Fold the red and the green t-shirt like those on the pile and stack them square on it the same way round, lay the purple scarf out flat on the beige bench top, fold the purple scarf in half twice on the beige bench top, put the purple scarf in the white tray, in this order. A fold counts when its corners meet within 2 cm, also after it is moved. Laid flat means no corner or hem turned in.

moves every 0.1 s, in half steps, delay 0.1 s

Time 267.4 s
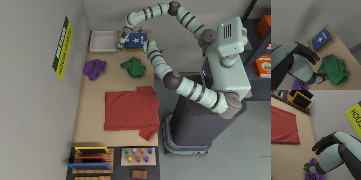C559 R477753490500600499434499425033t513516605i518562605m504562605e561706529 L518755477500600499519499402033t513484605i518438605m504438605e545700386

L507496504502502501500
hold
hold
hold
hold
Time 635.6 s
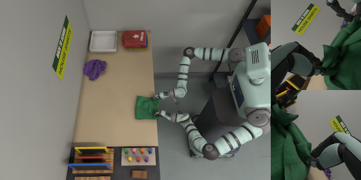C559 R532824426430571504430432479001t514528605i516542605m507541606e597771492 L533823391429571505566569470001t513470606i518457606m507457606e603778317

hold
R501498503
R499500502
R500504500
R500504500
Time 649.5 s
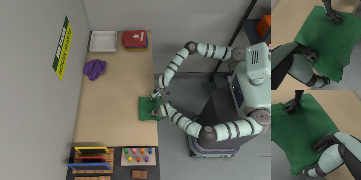C559 R537825426531595498407530480050t512508604i518570605m503570605e592749483 L537824391531595498590470468050t513492605i518429605m504430605e593751333

R496498501m500502501 L496498499
R493498502 L492498499
R491498501i499501501 L490498499m500498501
R490500499m500502500 L492498499
R490500499500502500500 L492498499
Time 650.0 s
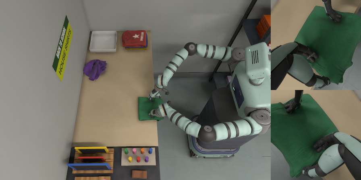C559 R535825426531595498407530480050t512508604i518571606m504570606e592750482 L535824391531595498590470468050t513492605i518429605m504430605e593752334

R492498499i500501500 L492498499
R491498501 L492498499i500500501
R491500501m500502500 L491498501
R492498499 L489498501
R492498499i500502499 L492500499
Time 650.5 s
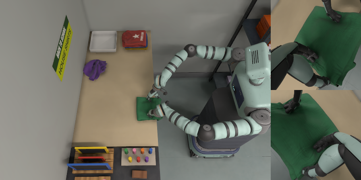C559 R532825426531595498407530480050t512508604i517570606m504570605e592752480 L532824391531595498590470468050t513492605i518430606m504430606e592754336

R492500499m499503500 L492500499m499498500
R494498500 L494498498i500500499
R497498501 L498498499
Li501499499
hold
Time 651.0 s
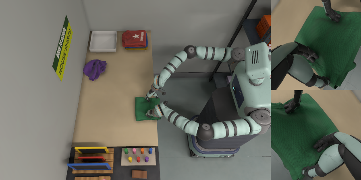C559 R529825426531595498407530480051t512508604i517571605m503571605e591753478 L530825391531595498590470468050t513492605i518430605m503430605e592755338

Lm500497500
Li500499500
Ri501500501m500501501
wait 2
Lm501498500
hold
R502492501t500495500i500506499m500507500 L503490499t500505500i499494500m501493500
R504478501t500489500i500514499m500515499 L504476499t500510500i499487500m500485500
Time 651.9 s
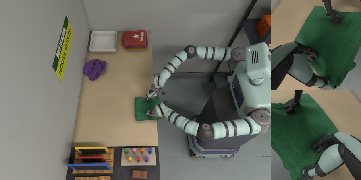C559 R529825426531595498407530480051t512508604i518571606m503571606e591753478 L530824391531595498590470468051t513492605i518429605m504429605e592755338

R506464500t500485499i500521497m500522498 L506464500t500515499i499483499m500478499
R509458499499500502500t500486498i500515498m500519498 L508460501499500502500t500514498i500489499m500484499
R515464501501498509500i500506499m500508500 L513464500499500510500i500494499m500494500e504470489
R521476501501498522500t500495499m500499500 L522476499499498521500t500505499
R530486500500496530500m500496501 L530486500500498530500m499502501
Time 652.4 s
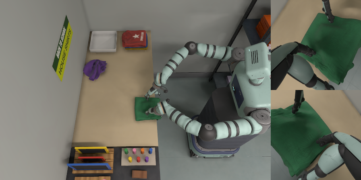C559 R531817426526597499405525480081t512491603i518590604m503593604e592747482 L531816391525597498592475469081t513509603i517412604m504408605e593749335

R537490498502494532500e512466527 L538492500502498532500
R542492500502494532500 L542494500502498532500
R547494499500494530500 L547494499500498530500m500501500
R545496498500496530500 L546494501500498530500
R542498500502496532500 L544498502500496532500
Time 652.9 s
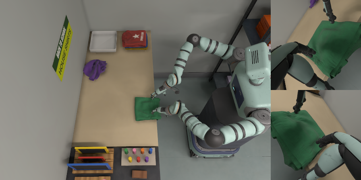C559 R541815426496600500403496475081t512490603i518590604m503590605e596739491 L541815390495600499596504471081t513510603i517411604m503410605e597741325

R539498498502496532500 L539498503502496532500
R534498499500496532500 L534498501502498532500e502524488
R532500500499496534500 L530502500502500532500
R530506500499498534500e498538506 L529506501499500534500
R526512498500500532500 L527512501499500534500
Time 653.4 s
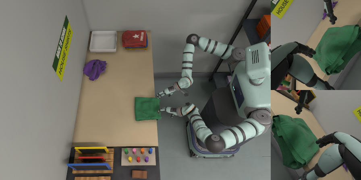C559 R549815426465594500410466472081t512490603i518590604m503589605e597745497 L549815391465594499590534473081t513510603i517411604m503410605e598746319

R524518498502500532500 L525518502500500532500
R523522500501500534500 L523522501500500532500e498560506
R523526500499500534500 L523526501499500534500e499564508
R523530501499502534500 L523530501499500534500e503570510
R521532501499500534500 L521532501501500534500e506572513
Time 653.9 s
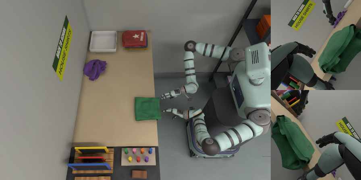C559 R555822426435576499427437472081t512490603i518589604m503589605e597765497 L555822391435576499573562472081t513510603i517411604m503410605e598766320

R519536500502500532500 L519536500501500534500e510572514
R517540499502500532500 L519540500500500532500e513574517
R515536499500500530500 L516536501499500529500e515564518
R513528500499500523500 L510528501500500523500e513548517
R508516501499500515500 L506516500501500515500
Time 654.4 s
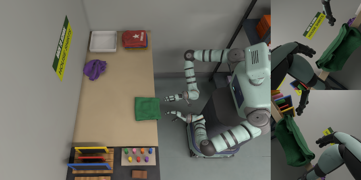C559 R558831425418557499446421472081t512490603i518589604m503589605e600780494 L559830392417556499554579472081t513510603i517411604m503410605e601782323

R504506501
hold
hold
L502498501
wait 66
L496498501501498503500
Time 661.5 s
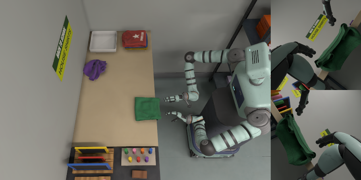C559 R559832426415553499449418472081t512490603i518589604m503589605e601784493 L559832392415553499551582473081t513510603i517411604m503410605e602785324

L487500502502498505500
L480500504506498508500
L477500507507498511500
L475500506507496511500
L473500504507496511500
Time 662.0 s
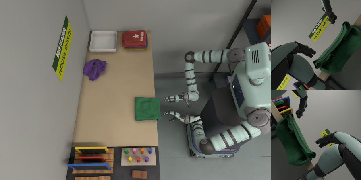C559 R559832426415553499449418472081t512490603i518589604m503589605e601784493 L554833393412548500546585477081t513510603i517411604m503410605e603788327

L476500502507498511500
L476500502505498510500
L475500500506496508500e506520513
L473500499508496509500e512524508
L475500500508498507500e511524510
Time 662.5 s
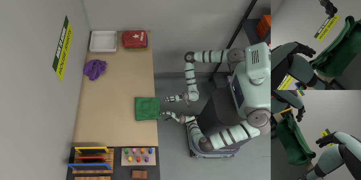C559 R559832426415553499449418472081t512490603i518589604m503589605e601784493 L546833393408539499539591483081t513510603i517411604m503410605e604792331

L475498498508498507500
R503498499 L475498498508498507500
L475498500506498506500e508518513
L473498499505498504500
L473498497503498503500
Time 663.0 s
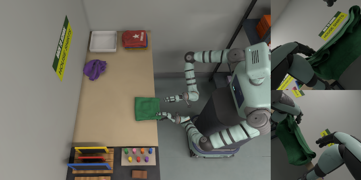C559 R559832426415553499449418472081t512490603i518589604m503589605e601784493 L539834393406533499533594491081t513510603i517411604m503410605e606798334

L475496500
L475496500
L475496500
L474496502
L480496502
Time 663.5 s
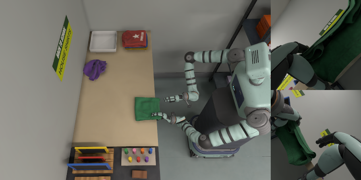C559 R559832426415553499449418472081t512490603i518589604m503589605e601784493 L531834393405531499531595493081t513510603i517411604m503410605e605798337

L487496500
hold
hold
hold
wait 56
L502492501502500501500
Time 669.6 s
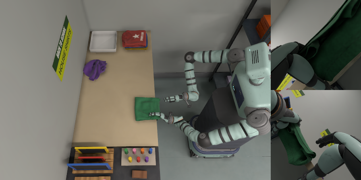C559 R559832426415553499449418472081t512490603i518589604m503589605e601784493 L527834393405532499531595493081t513510603i517411604m503410605e605797339

L503488503
L506486506
L509486505
L511486504501500503500
L515488501
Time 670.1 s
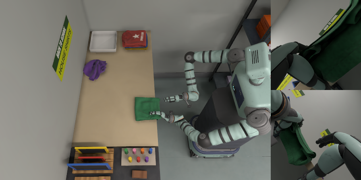C559 R559832426415553499449418472081t512490603i518589604m503589605e601784493 L529831394405531499531595494081t513510603i517411604m503410605e604797339

L515490499
L517490499e496494494
L516488501499500497500e494490492
L515486501498502495500e498490489
L513486498498502495500e498490489
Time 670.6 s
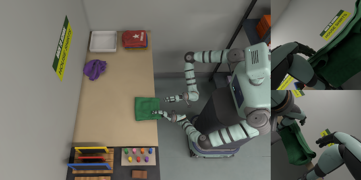C559 R559832426415553499449418472081t512490603i518589604m503589605e601785493 L532829395405532500532594493081t513510603i517411604m503410605e604796336

L511484499498500495500
L507482498498500495500
L503482499496502494500
L503482499496502494500
L501480498496502494500
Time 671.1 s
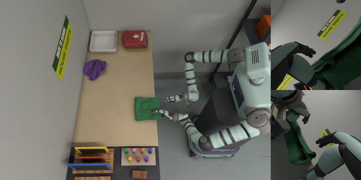C559 R559832426415553499449418472081t512490603i518589604m503589605e601784493 L534826394407537500537592490081t513510603i517411604m503410605e603792332

L498478499494504492500
L499480497492504491500
L498484499494502494500
L498490499
L500492500498502499500
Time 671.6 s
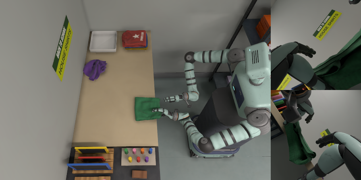C559 R559832426415553499449418472081t512490603i518589604m503589605e601784493 L533822394410543499543589484081t513510603i517411604m503410605e601786328

hold
L502496501500500500500
hold
hold
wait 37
L504498499t500493501i500505501m500502500
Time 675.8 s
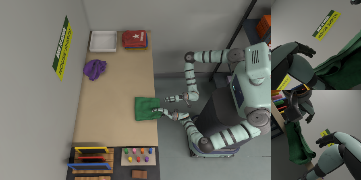C559 R559832426415553499449418472081t512490603i518589604m503589605e601784493 L533821394410544500543589483081t513510603i517411604m503410605e601785328

L505502498499500497500t500490501i500508501m500505500
L505502498t500491501i500508501
L505502498499502497500t500493501i500506500m500505500
L505502498497502497500t500493500i500505500m500505500e495492502
L505500498t500494500i500505500m500505500
